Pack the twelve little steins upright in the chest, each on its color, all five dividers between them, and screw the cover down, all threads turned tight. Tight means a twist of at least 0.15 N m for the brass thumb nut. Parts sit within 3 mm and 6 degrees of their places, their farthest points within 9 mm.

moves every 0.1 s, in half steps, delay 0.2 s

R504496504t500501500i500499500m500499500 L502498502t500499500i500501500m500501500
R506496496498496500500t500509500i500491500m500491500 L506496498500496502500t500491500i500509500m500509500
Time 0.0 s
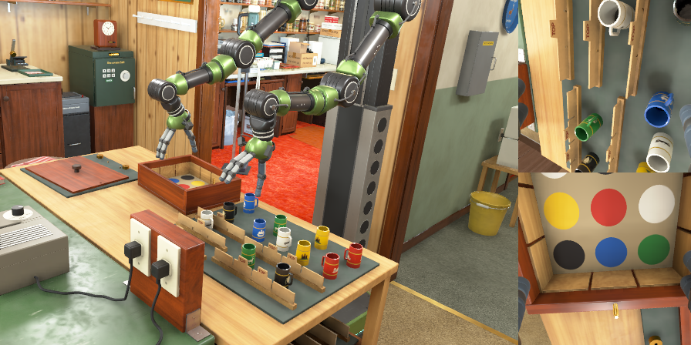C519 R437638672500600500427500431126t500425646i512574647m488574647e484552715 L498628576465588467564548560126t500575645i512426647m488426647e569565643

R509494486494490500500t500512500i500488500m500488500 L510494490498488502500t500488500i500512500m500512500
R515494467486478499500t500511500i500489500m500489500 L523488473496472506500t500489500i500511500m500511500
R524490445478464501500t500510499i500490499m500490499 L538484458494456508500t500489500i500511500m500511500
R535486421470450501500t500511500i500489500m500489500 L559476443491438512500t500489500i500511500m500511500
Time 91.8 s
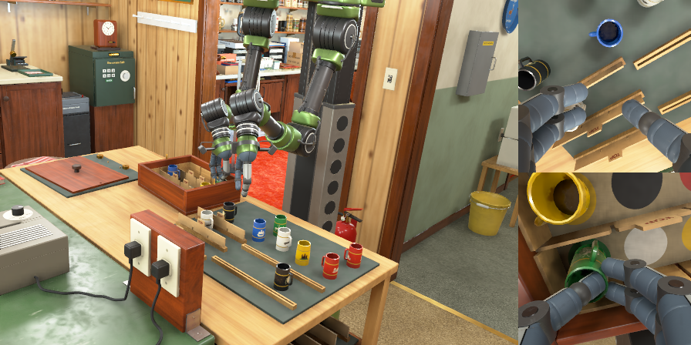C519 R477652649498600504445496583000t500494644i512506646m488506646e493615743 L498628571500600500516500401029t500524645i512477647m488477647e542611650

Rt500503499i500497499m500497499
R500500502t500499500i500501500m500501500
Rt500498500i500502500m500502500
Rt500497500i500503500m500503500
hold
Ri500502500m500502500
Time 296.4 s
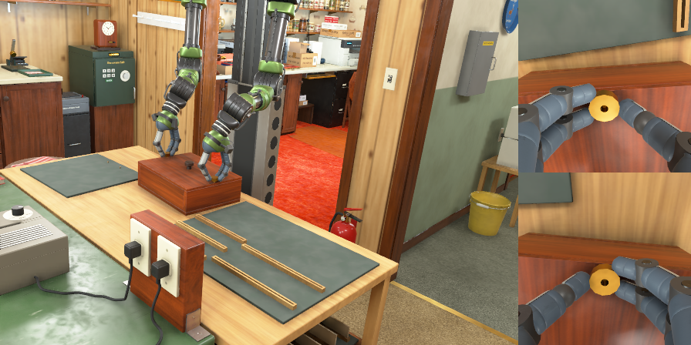C519 R426642680501600500575499566016t500481645i512514646m488515647e433580778 L474642627501600501407501464017t500518645i512484646m488484647e514580716

R498498502500642502500i500493498m500492498 L500498504500642502500i500506498
R498498504500638502500t500505498i500495498m500494498 L500496504500638502500t500493498i500505498m500506498
R498496504502618502500t500502499i500498499m500498499 L500496504502618502500t500498499i500502499m500502499
R496496504502586502500t500499500i500501500m500501500 L500496504502588500500t500501500i500499500m500499500
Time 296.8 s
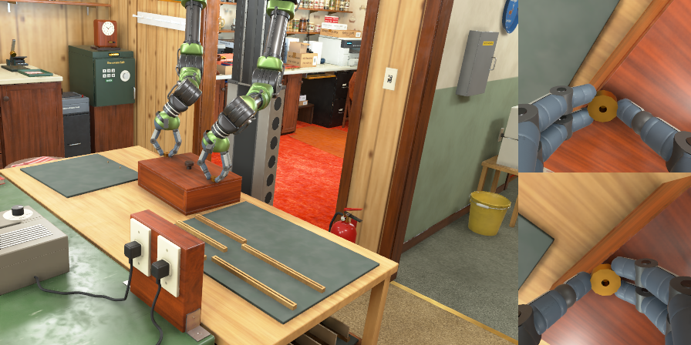C519 R426642680501600499599499486016t500481644i512514646m488515646e435574764 L474642627500600499412501547016t500518645i512484646m488484647e511574702

R498496504502528500500t500498500i500502500m500502500 L500496502502530500500t500502500i500498500m500498500
R498498504500470500500t500498500i500502500m500502500 L498496504502470500500t500503500i500496500m500496500
R500498504500416498500t500498500 L498498504502416500500
R500498504500382500500t500501500 L500498504500384500500t500501500
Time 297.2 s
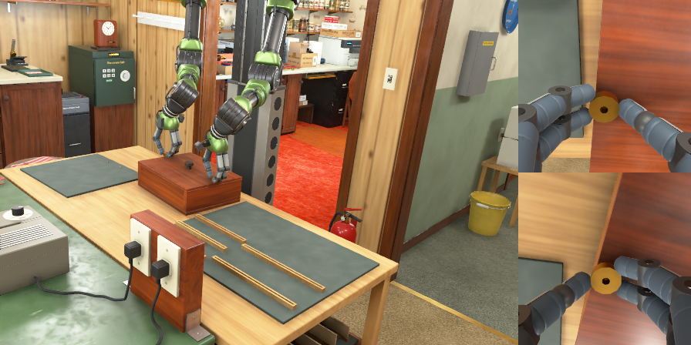C519 R426642680500600499591500460020t500480644i512517646m488517647e435572759 L474642627500600500428500569021t500521645i512482646m488482647e509571697

R500498504500366500500 L502498504500366500500m500498500
R500498502500360502500 L500496504500360500500i500499500m500499500
R500498502498360502500 L498496502500360500500
R498498500498364502500t500498501i500497500m500496500 L498498500498364500500t500496500i500503500m500504500
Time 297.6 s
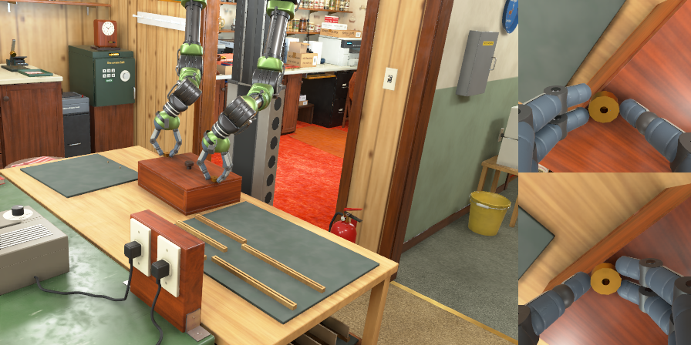C519 R426642680501600501594499535021t500480644i512518646m488518647e434578772 L474642627501600501400501499025t500522645i512480646m488479647e513578710

R498500500498384500500i500496500m500495500 L498498500498384500500t500495500i500504500m500505500
R498498500498410500500m500495500 L498498502496410502500t500495500i500504500m500505500
R498498500496446500500t500502499i500499499m500499499 L500498502498446502500t500501500i500504500m500505500
R498498502498474500500t500506498i500496498m500497498 L500498502498474500500t500499499i500499500m500502499
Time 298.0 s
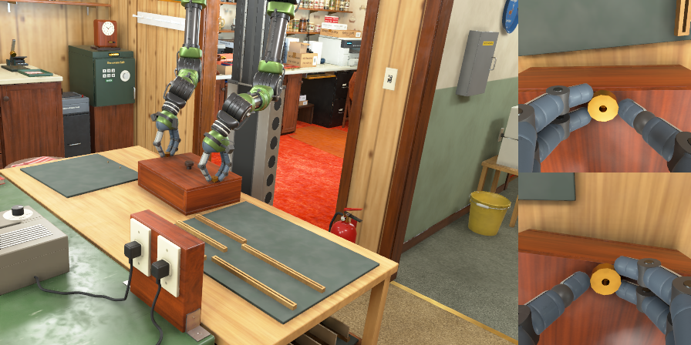C519 R426642680500600501546499589020t500478645i512517647m488515647e431582782 L474641626500600501426500432019t500519646i512483646m488482647e514581720

Rt500509497i500493497m500494497 Lt500495498i500502499m500503498
Lt500490497i500504499m500505498
Rt500506498i500492498m500493498 Lt500494498i500503499m500505498
R498498504500506500500 L500498504500506500500t500494498i500504499m500506498
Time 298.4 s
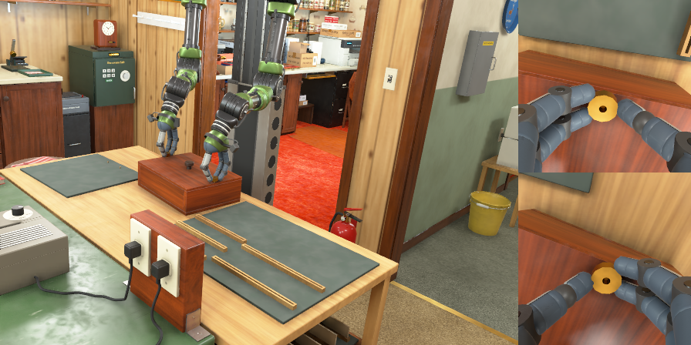C519 R426642680500600500535500594016t500483644i512516646m488515646e431582783 L474642626500600500435500424017t500517645i512484646m488483647e514582722

R498498504500528500500 L500498504500528500500
R498500504500558500500 L500498504500556500500
R498500504502594500500m500493497 L500498504500592500500
R498500504500620500500t500505499i500495498m500494498 L500500504500618500500
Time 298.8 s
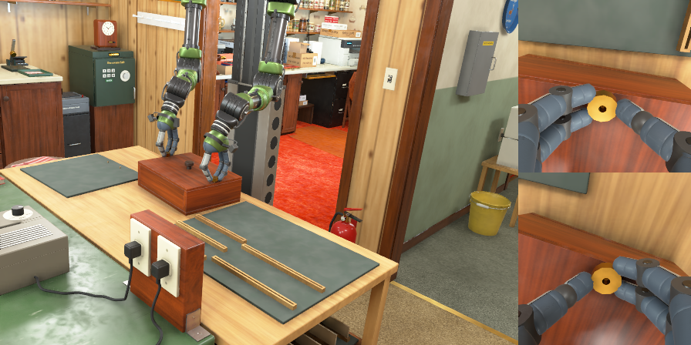C519 R426642680500600500548500588016t500482644i512516646m488515646e432582782 L474642626500600500424500435017t500517645i512484646m488483646e514581720

R496498504500634500500t500503499i500496498m500496498 L500498504500634500500t500493498
R496498504500640502500i500496499 L500498504500640502500t500492497i500505498m500507498
R498498504500640500500t500504499 L500498504502642502500t500491497
R498498504500638502500t500503499i500497499m500496499 L500498504502638502500t500493498i500504499m500505499
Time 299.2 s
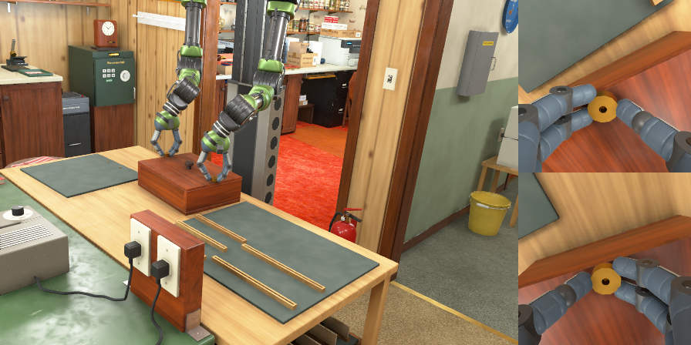C519 R426642680501600500596499528016t500482644i512516646m488515646e434578771 L474642627501600499400501506016t500517645i512485646m488483646e513577710

R498498504502618500500t500501500i500499500m500499500 L500496504502618500500t500498500i500501500m500502500
R498498504502586500500t500499500i500501500m500501500 L500496504502588500500t500501500i500499500m500499500
R498498504502526500500t500498500i500502500m500502500 L500498504502528500500t500502500i500497500m500498500
R498498502500468500500t500498500 L500498504500470500500t500503500i500497500m500497500
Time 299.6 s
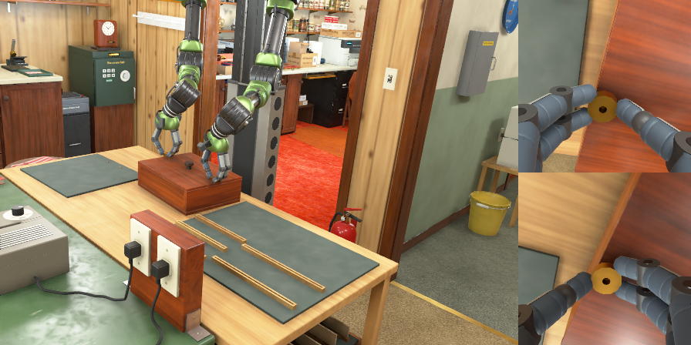C519 R426642680500600500590500456018t500482644i512517647m488516647e435571758 L474642627500600500431500572018t500518645i512484646m488483647e509570697

R500498502500416500500t500498500m500501500 L500498504500416498500
R500498502500384500500t500501500 L500498504500384498500
R500498504500366500500 L500498504500366500500i500498500
R500498504498360500500 L500498502500360500500m500499500
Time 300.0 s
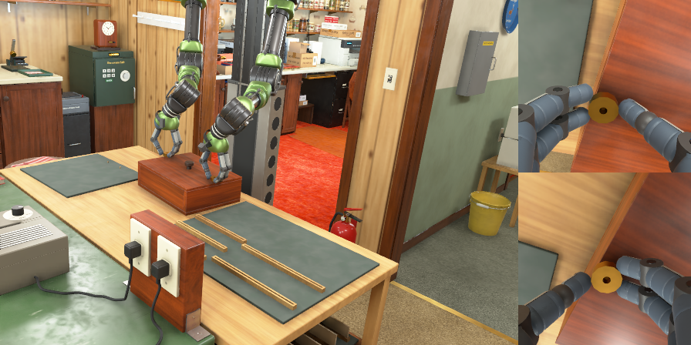C519 R426642680501600500600499492021t500480644i512519647m488518647e435575765 L474642627501600500409501542023t500521645i512481646m488480647e511574703

R500498502498358500500 L500498502500360500500t500501500
R500498500496362502500t500497501i500496500m500496500 L500498500498364500500t500496500i500503501m500505500
R500498498496382502500i500495500m500499500 L498498500496382502500t500495500
R500498500496414500500i500495500 L498496500496414502500t500499500i500504500m500506500
